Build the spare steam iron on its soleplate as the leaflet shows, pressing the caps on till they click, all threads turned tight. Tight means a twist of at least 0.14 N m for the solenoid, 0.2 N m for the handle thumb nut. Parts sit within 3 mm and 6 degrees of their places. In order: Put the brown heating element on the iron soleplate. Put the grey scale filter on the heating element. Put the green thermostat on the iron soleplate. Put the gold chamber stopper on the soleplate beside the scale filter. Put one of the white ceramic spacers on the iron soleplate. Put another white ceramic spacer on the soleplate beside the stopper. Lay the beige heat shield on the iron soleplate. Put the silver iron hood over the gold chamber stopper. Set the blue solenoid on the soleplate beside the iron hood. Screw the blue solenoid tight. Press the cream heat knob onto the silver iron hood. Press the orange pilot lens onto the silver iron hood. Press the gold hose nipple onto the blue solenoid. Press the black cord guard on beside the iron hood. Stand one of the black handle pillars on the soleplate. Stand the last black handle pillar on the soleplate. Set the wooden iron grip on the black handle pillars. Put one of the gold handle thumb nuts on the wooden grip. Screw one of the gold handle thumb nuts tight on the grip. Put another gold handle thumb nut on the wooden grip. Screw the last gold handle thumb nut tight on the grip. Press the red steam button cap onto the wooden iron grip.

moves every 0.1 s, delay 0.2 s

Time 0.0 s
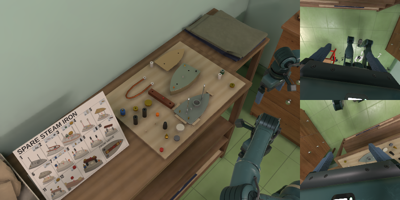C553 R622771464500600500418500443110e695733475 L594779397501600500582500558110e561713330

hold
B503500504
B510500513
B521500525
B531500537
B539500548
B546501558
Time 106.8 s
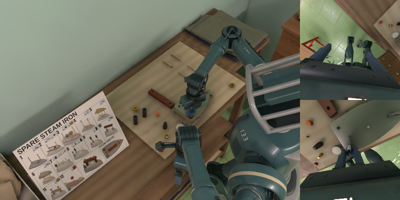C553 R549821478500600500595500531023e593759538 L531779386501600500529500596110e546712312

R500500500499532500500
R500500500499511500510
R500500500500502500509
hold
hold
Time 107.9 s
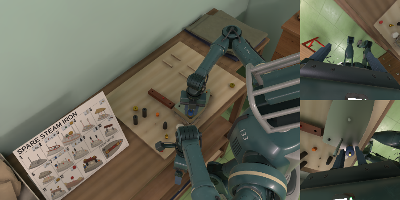C553 R549821478500600500600500509032e592759538 L531779386501600500529500596110e546712313

R500500500500443500500e500497500
R500500500500443500500
R500500500500442500500
R500501500500442500500
R500500500500442500500e500498500
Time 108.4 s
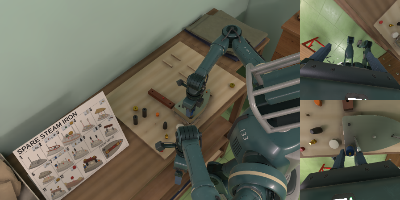C553 R549822478500600500537500593032e592759538 L531779386501600500529500596110e546712313

R500500500500442500500
R500500500500443500500
R500500500500442500500
R500500500500442500500e500497500
R500500500500443500500
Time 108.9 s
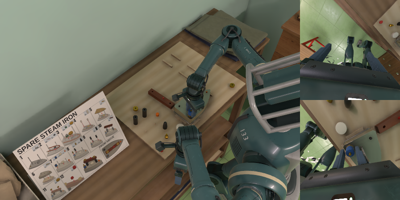C553 R549822478500600500433500574032e592759538 L531779386501600500529500596110e546712313

R500500500499443500500
R500500500499442500500
R500500500500442500500e500497500
R500500500500442500500
R500499500500442500500
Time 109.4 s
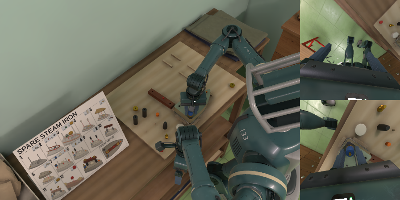C553 R549822478500600500404500474032e592758538 L531779386501600500529500596110e546712313

R500500500500443500500
R500501500500443500500e499497499
R500500500500442500500
R500499500500442500500
R500499500500442500500
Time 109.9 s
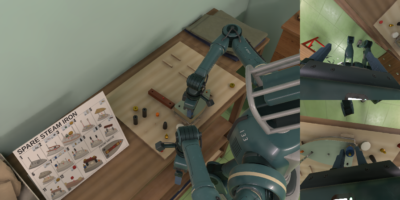C553 R549822478500600500480500402032e592757538 L531779385501600500529500596110e546714312

R500501500500442500500e500497501
R500501500500446500468
R500501500500467500500
R500500500500489500500
hold
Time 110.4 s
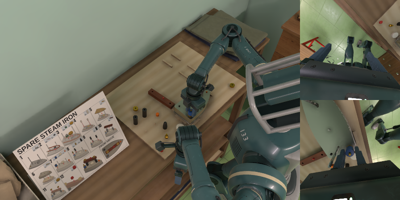C553 R549822478500600500569500428024e592757538 L531779386501600500529500596110e546713313

R500499500500504500500
R500500500500524500500
R500500500500547500500
R500500500500556500500e500498500
R500500500500558500500 Le499501500
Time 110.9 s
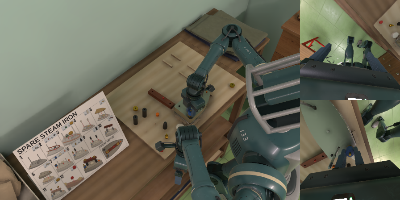C553 R549822478500600500539500408023e592758538 L531779386501600500529500596110e546713312

R500500500501558500500
R500500500501557499500e498500499
R500500500500557499500
R500500500500558500500
R501500500500558500500
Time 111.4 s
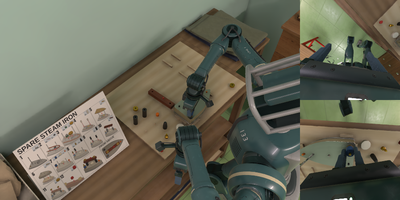C553 R549822478500600500435500424023e592758538 L531779386501600500529500596110e546714312

R501500500500558499500e500500500
R500500500500558499500
R500500500500558499500
R500500500500558499500e499499500
R500500500500558500500
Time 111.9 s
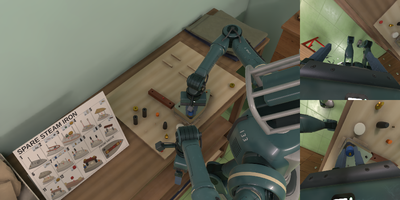C553 R549822478500600500403500524023e593759538 L531779386501600500529500596110e546714312

R500501500501558500500
R500501500501558499500e498501499
R500500500500558499500
R500500500500557500500
R500501500500558500500e500500500
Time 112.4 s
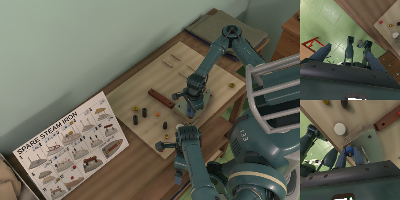C553 R549822478500600500479500598023e592759538 L531779385501600500529500596110e546714312

R500500500500558500500
R500500500499558500500
R500500500499558500500
R500500500500558500500e500499500
R500500500500557500500
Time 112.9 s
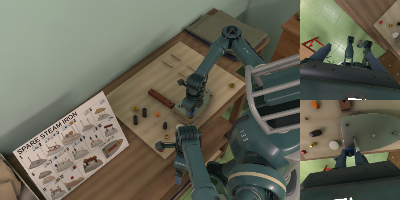C553 R549822478500600500578500563023e592760538 L531779386501600500529500596110e546714312

R500500500500558501500
R500500500500554501500
R500500500499533500500e501500500
R500500500499511500510
R500500500500502500509
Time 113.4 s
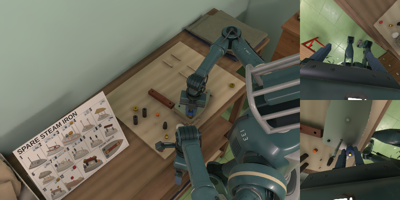C553 R549822478500600500596500473023e592760538 L531779386501600500529500596110e546713312

hold
hold
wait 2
R500500499500475501500
R500500499500450501500
R500500500500443500500e500496499
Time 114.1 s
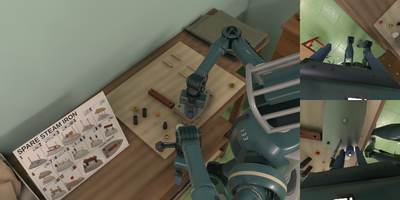C553 R549822478500600500597500477032e592760538 L531779386501600500529500596110e546713312

R500500500500443500500
R500499500500443500500
R500500500500442500500
R500500500500442500500e500498500
R500500500500442500500
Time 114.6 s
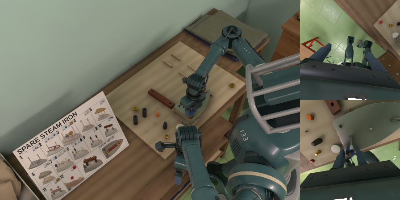C553 R549822478500600500565500576032e592759538 L531779386501600500529500596110e546713312

R500500500500442500500
R500500500500442500500
R500500500500442500500e500498500
R500500500500442500500
R500500500500443500500e499497499
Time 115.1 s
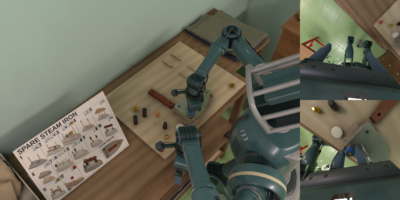C553 R549822478500600500461500592032e592759538 L531779386501600500529500596110e546713312

R500500500500443500500
R500500500500442500500
R500500500500442500500e500499500
R500500500499442500500
R500500500500442500500
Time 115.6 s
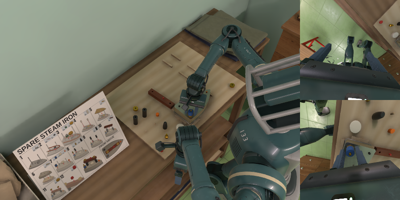C553 R549822478500600501400500506032e592758538 L531779386501600500529500596110e546713312

R500500500500442500500e499498499
R500500500500443500500
R500500500500443500500
R500500500500442500500e499498499
R500500500500442500500
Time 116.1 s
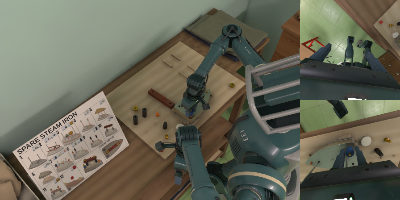C553 R549822478499600500449500414032e592758538 L531779386501600500529500596110e546713312

R500500500500442500500
R500500500500442500500e499498499
R500500500500447500468
R500500500500467500500
R500500500500489500500
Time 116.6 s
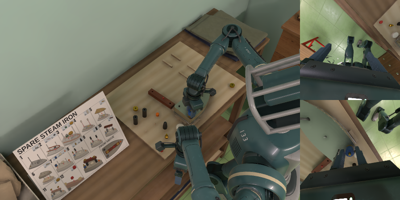C553 R549822478500600500554500416032e592757538 L531779386501600500529500596110e546714312

hold
R500500500500504500500
R500500500500524500500
R500500500500547500500
R500500500500556500500e500499500
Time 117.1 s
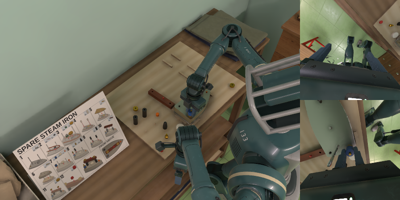C553 R549822477500600500564500423023e592757538 L531779386501600500529500596110e546714312

R500500500500557500500
R500500500500558500500
R500500500500558499500
R500500500500558499500e499499500
R501500500500558500500
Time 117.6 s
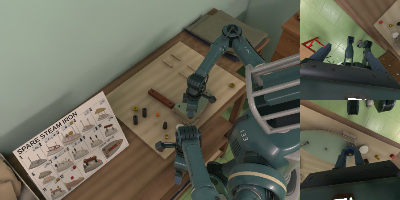C553 R549822478499600500463500407023e592758538 L531779386501600500529500596110e546713312

R501500499500557500500
R500500500500558499500e499500500
R500500500500558499500
R500501500500558500500
R500501500500558500500e499500499
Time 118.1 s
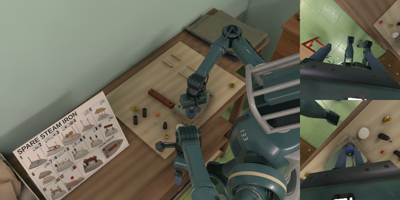C553 R549822478499600500400499491023e592758538 L531779386501600500529500596110e546713312

R500501500499558500500
R500501500499558499500
R500501500500558499500
R500501499500558500500e500499501
R500501500500557500500
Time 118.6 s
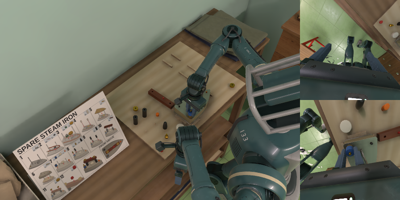C553 R549822478500600500448500585023e592759538 L531779386501600500529500596110e546713312

R499501500499558500500
R500501500499558500500
R500501500499558500500e501500500
R500501500499558500500
R500501500499557500500
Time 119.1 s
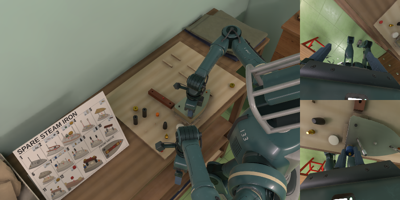C553 R549822478500600501562500578023e592759538 L531779386501600500529500596110e546713312

R500501500499557500500e501501499
R500501500500558500500
R500501500500554500500
R500501500499533500500
R500500500499512500510
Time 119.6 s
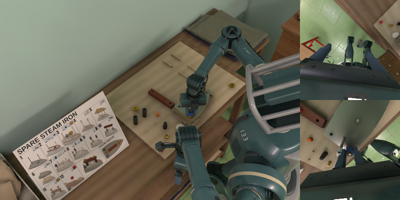C553 R549822477500600501600500492023e592760538 L531779385501600500529500596110e546713312

R500500500500502500509
hold
R500500500
hold
hold
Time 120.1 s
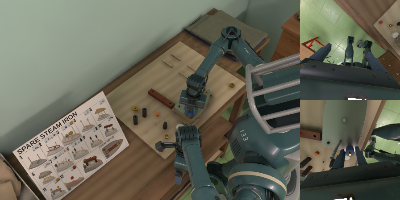C553 R549822478500600500596500472032e592760538 L531779386501600500529500596110e546713312

R500500500500476500500
R500500500500452500500e501498501
R500500500500444500500
R500500500500443500500e501497501
R500500500500443500500
R500500500500443500500
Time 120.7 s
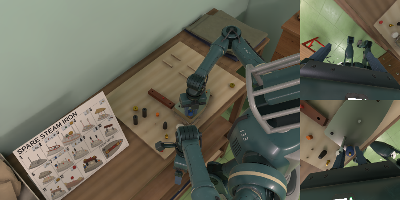C553 R549822477500600500592500539032e592760538 L531779386501600500529500596110e546713312

R500500500500443500500e501498501
R500500500500443500500
R500500500500443500500
R500500500500443500500
R500500500500443500500e501496501
